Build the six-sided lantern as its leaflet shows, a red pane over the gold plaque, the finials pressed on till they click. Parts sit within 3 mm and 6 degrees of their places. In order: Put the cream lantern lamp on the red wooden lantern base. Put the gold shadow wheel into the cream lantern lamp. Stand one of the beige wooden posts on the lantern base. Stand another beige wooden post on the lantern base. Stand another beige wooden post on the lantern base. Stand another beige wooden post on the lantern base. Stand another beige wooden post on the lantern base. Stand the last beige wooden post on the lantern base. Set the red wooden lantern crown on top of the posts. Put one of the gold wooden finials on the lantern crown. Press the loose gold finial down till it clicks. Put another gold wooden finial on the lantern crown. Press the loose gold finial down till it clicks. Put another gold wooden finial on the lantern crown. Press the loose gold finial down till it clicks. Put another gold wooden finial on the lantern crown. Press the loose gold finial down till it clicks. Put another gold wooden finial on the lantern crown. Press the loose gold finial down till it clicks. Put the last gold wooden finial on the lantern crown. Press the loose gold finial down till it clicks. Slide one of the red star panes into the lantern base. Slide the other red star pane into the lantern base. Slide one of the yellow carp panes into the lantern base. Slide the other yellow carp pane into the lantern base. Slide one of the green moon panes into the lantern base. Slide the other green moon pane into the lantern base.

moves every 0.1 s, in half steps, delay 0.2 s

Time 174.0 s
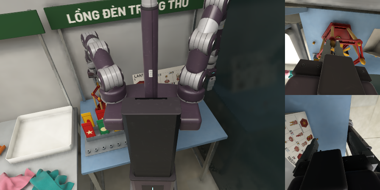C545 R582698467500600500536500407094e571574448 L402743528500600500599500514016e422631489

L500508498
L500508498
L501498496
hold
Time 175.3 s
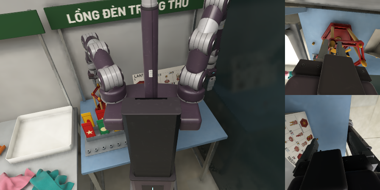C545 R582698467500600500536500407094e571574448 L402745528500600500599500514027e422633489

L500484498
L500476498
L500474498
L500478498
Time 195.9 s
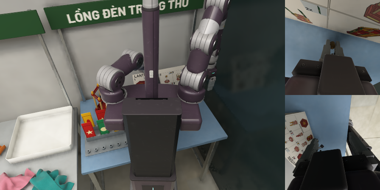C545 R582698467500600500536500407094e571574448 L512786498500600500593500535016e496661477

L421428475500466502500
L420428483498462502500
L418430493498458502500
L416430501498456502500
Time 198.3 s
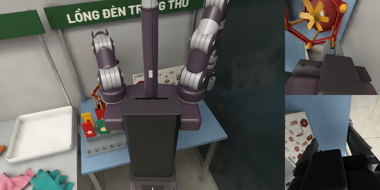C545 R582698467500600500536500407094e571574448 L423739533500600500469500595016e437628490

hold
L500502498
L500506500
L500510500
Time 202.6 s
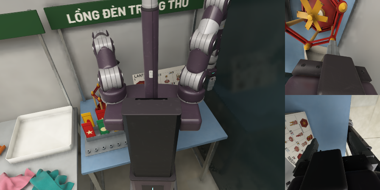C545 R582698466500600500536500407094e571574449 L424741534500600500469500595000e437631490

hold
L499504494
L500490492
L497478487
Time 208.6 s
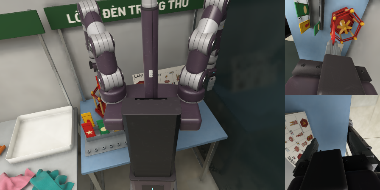C545 R582698467500600500536500407094e571575448 L421699493500600500478500598003e438583460

hold
hold
L498504498
L498508498
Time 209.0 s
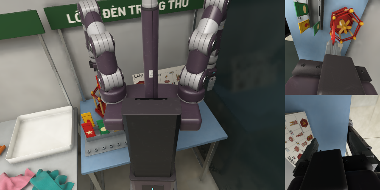C545 R582698467500600500536500407094e571575448 L421699493500600500478500597003e438583459

L500508498
L500508498
L499508496
L499508496
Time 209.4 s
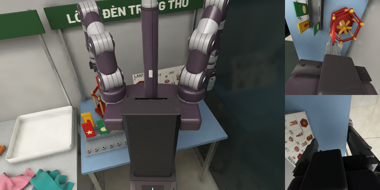C545 R582698467500600500536500407094e571575448 L421700493500600500478500597003e437583460

L500508498
L500508498
L500508498
L498508498
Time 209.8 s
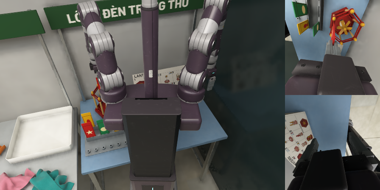C545 R582698467500600500536500407094e571575448 L421703493500600500478500597003e437585462

L498506498
L501506496
hold
hold
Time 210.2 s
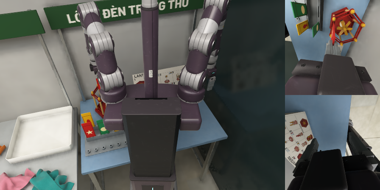C545 R582698467500600500536500407094e571575448 L421705493500600500478500597003e436586463

L500498498
hold
L500502498
L500514498
L500530498
L498556498
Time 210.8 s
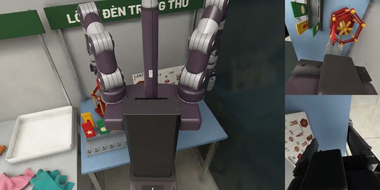C545 R582698467500600500536500407094e571575448 L421706493500600500478500597003e435587464

L498580498
L500594498
L500596498
L501584496
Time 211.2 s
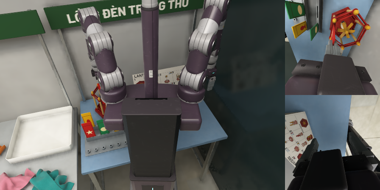C545 R582698467500600500536500407094e571575448 L421720493500600500478501597003e431600473

L501568496
L500546498
L500528498
L501512496
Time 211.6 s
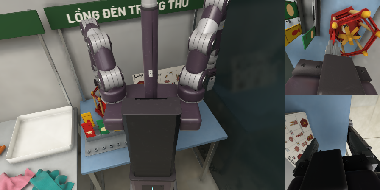C545 R582698467500600500536500407094e571575448 L421736493500600500477500597003e428611478

L500502498
hold
hold
L500500498
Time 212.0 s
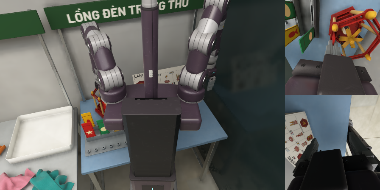C545 R582698467500600500536500407094e571575448 L421741493500600500478500597003e428615480

L500504498500498500500
L500508498
L500510498
L500508498
L500508498
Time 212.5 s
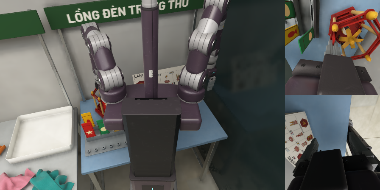C545 R582698467500600500536500407094e571575448 L421742493500600500477500597003e428616480

L500508498
L500508498
L500508498
L500510498
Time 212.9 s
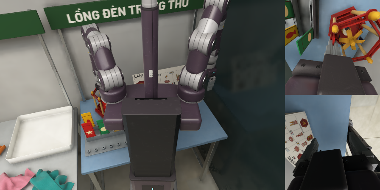C545 R582698467500600500536500407094e571575448 L421744493500600500477500597003e427619481

L500508498
L500508498
L500498498
hold
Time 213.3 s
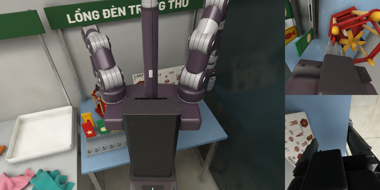C545 R582698467500600500536500407094e571575448 L421746493500600500477500597003e427620482

hold
hold
hold
hold
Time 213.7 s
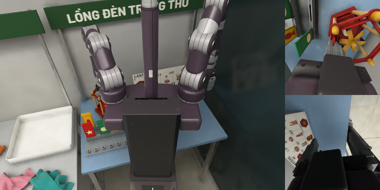C545 R582698467500600500536500407094e571575448 L421746493500600500477500597003e427620481

L500498498500500500519
hold
hold
hold
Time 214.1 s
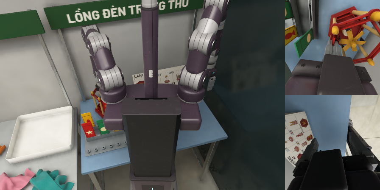C545 R582698467500600500536500407094e571575448 L421746493500600500477500597022e427620482

hold
hold
L500484498
L499470496
L498464491
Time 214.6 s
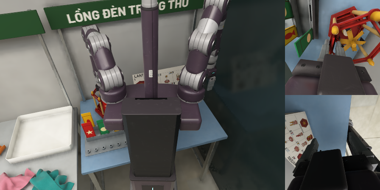C545 R582698467500600500536500407094e571575448 L421745493500600500477500597022e427619481

L497466483500502500508
L490474459500506500500
L479484432500508500500
L473490413500508500500
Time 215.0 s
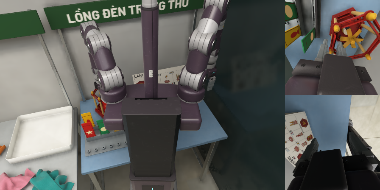C545 R582698467500600500536500407094e571575448 L420738489500600500479500598030e426612477

Re500500498 L471492402500508500500e443488458
L472496398
L470500400500500500500
L463506402500496500500
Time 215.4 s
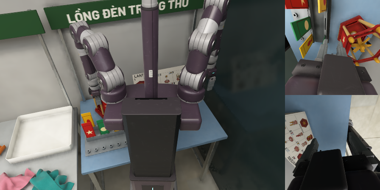C545 R582698467500600500536500407094e571575448 L414737469500600501484499599030e415610467

L456512405498492502500
L453516411498490502500
L456518417498490502500
L465518433498492502500
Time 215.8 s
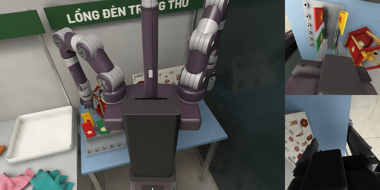C545 R582698467500600500536500407094e571575448 L404739448500600501479499598030e401612450

L473520452
L485528474498498502500
L496536491
L500534500
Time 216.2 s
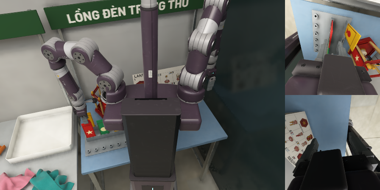C545 R582698466500600500536500407094e571575448 L398744437500600501476499597030e394617439

L500526500
L500514498
hold
hold
